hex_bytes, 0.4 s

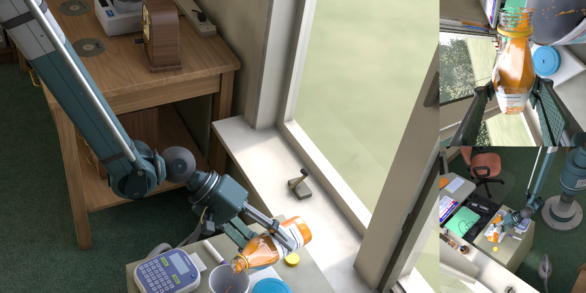R 195 1062 799, 78 55 -30, -51 84 21, 70. Camera 1233, 4 68 73, 100 -6 0

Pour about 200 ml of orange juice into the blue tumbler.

7F77977C587876C8E79B8
